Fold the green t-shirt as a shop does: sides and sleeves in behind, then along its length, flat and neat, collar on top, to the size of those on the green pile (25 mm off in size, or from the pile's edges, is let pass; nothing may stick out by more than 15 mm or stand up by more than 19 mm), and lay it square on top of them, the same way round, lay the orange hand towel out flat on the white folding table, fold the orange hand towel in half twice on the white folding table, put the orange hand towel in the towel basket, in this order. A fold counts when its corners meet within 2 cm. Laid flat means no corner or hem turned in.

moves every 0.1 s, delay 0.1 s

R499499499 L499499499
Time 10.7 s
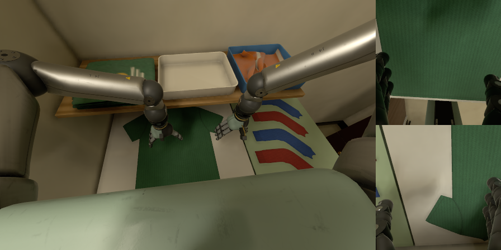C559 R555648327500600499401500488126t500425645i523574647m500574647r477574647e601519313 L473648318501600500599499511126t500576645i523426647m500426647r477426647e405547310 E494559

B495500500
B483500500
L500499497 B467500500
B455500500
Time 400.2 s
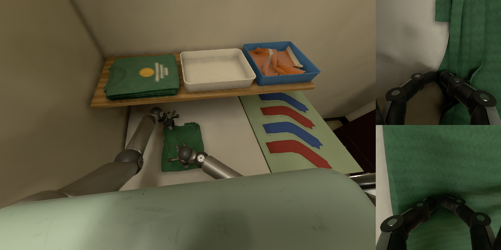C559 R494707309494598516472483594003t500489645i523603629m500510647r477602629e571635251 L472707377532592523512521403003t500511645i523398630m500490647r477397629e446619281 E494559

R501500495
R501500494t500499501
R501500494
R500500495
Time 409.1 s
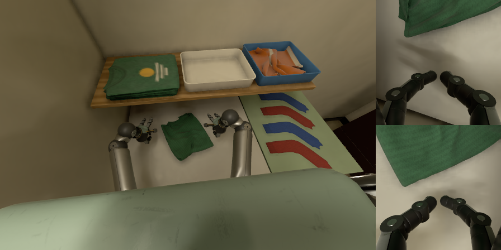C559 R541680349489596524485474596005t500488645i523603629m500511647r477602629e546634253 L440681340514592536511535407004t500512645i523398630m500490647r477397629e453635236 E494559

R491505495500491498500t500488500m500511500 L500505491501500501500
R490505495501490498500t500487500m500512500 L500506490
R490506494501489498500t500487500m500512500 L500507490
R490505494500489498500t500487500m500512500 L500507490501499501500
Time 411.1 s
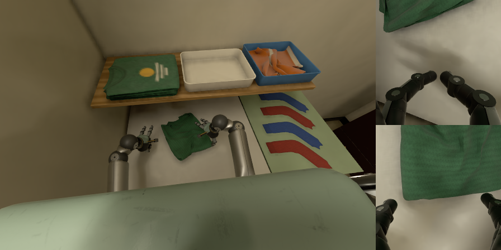C559 R530687344487597521449476582120t500431645i523603629m500568646r477602629e556635254 L439689331511592538511537408004t500512645i523398630m500490647r477397629e444635222 E494559

R492499503501494500500
R484498506502487499500e500499509
R474497508503480498500e500498512
R468498509504475497500e503498516
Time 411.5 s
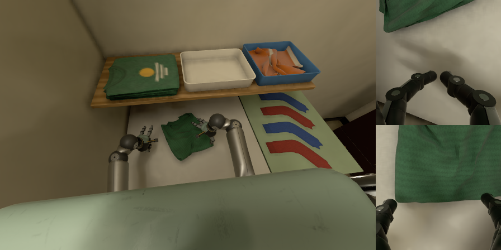C559 R523686347485597521434475571120t500430645i523603629m500568646r477602629e556635257 L439689331511592538511537408004t500512645i523398630m500490647r477397629e443635222 E494559

R464499510506470496500e504497519
R462500509507466494500e504496521 Le497501501
R462502507507464493500e504495522
R465504506507464492500e504494522
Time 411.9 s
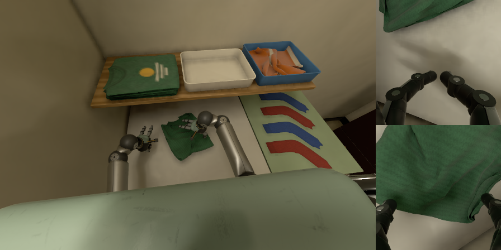C559 R507687351483596522407477529120t500430645i523603629m500568646r477602629e558633266 L439688331511592538511537408004t500512645i523398630m500490647r477397629e443635222 E494559

R471507504507464491500e505493521
R477508502507466491500e505493520
R482509501506470491500e505494518
R487509501505474492500e504495515
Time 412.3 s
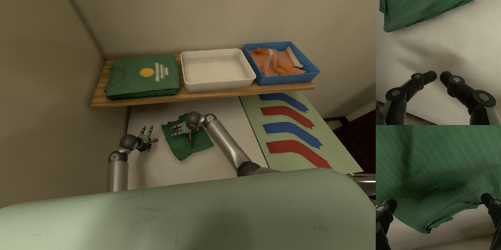C559 R496691352486596523403491478120t500430645i523603629m500568646r477602629e560630275 L439689331511592538511537408004t500512645i523398630m500490647r477397629e443635222 E494559

R492508501504479493500e503495511
R496506500503486495500e503496508
R498502500502492498500e502498505
R500500499
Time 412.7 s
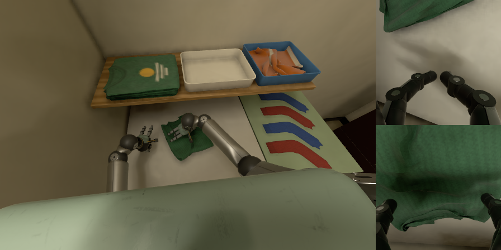C559 R494694353488596524410500457120t500430645i523603629m500568646r477602629e561629278 L440689331511592538511537408004t500512645i523398630m500490647r477397629e443635222 E494559

hold
hold
hold
B505500500
B515500500
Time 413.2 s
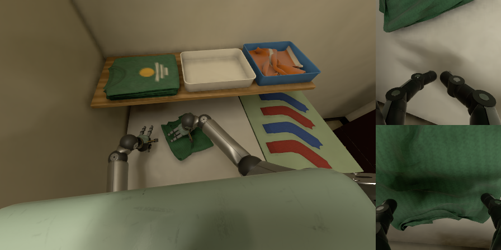C559 R494693353488596524411500455120t500430645i523603629m500568646r477602629e561629279 L439689331511592538511537408004t500512645i523398630m500490647r477397629e443635222 E494559

B526500500
B529500500
B522500500
B510500500
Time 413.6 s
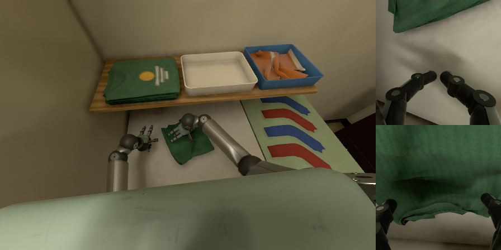C559 R494694353488596524410500455120t500430645i523603629m500568646r477602629e561628278 L439689331511592538511537408004t500512645i523398630m500490647r477397629e443635222 E494559

hold
hold
hold
hold
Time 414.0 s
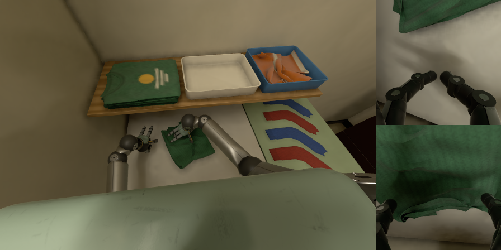C559 R494693352488596525411500455120t500430645i523603629m500568646r477602629e561629278 L440688330511592538511537408004t500512645i523398630m500490647r477397629e443635221 E494559

L500502505
hold
hold
hold
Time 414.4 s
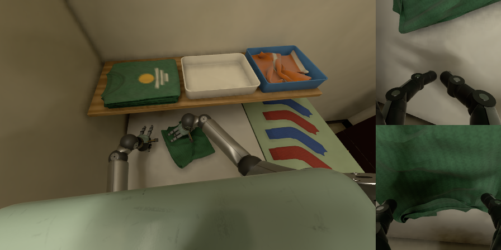C559 R494694353488596524410500455120t500430645i523603629m500568646r477602629e561629277 L440689331511592538511537408004t500512645i523398630m500490647r477397629e443635221 E494559

hold
R500501501498500499500
R499503503497500498500
R497504503496500498500
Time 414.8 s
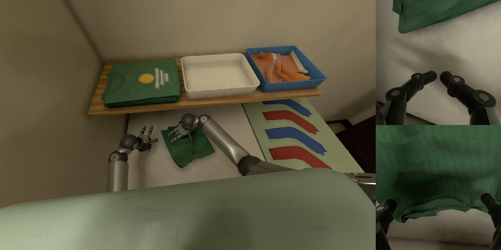C559 R493694354489597522410500456120t500430645i523603629m500568646r477602629e559628280 L440689331511592538511537408004t500512645i523398630m500490647r477397629e443635222 E494559

R498505502496500498500
R498505501495500498500
R499505502495500497500
R498506502495499497500
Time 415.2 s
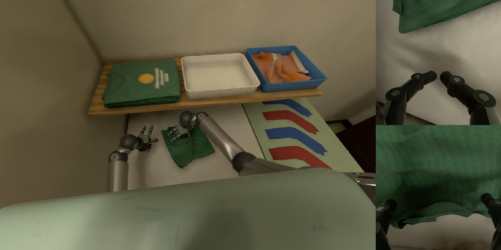C559 R493697354492598516410500455120t500430645i523603629m500568646r477602629e553626283 L440689331511592538511537408004t500512645i523398630m500490647r477397629e443635222 E494559

R498508502495500497500
R498508502495500497500
R499507501495500498500
R499507501495500498500
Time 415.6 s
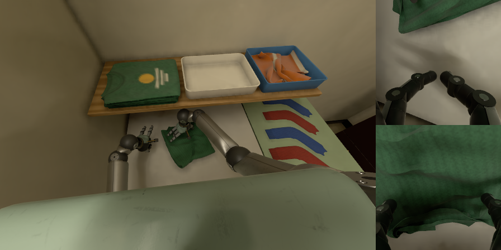C559 R492700355496600509411500455120t500430645i523603629m500568646r477602629e549624287 L440689331511592538511537408004t500512645i523398630m500490647r477397629e443635222 E494559

R500507501495500498500
R500507500496500498500
R500506500497500498500
R500504499
